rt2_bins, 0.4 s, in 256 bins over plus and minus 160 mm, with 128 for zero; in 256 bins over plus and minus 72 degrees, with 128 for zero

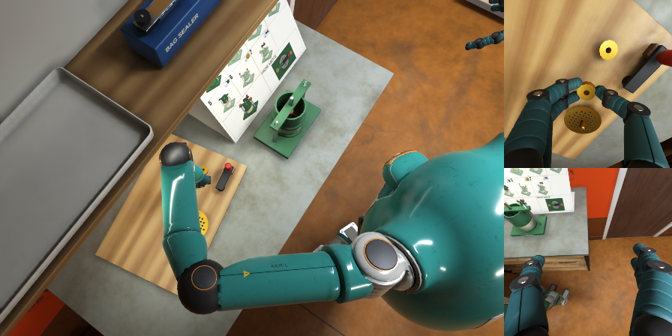R 320 -375 312, 66 25 -71, 35 -94 0, 126, tips 0 -75 146, 12 74 147, -12 74 147. L 479 431 59, 0 2 -100, -52 -85 -2, 18, tips 0 18 145, 12 -16 146, -12 -18 146. Base. Camera 159 435 1048, 25 -17 -95, -58 -81 -1

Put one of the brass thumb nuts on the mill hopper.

0 128 128 128 128 128 128 0 128 128 128 128 128 128 128 128 128 126 90 149 127 117 144 248 128 128 128 128 128 128 128 128 128 128 128 128
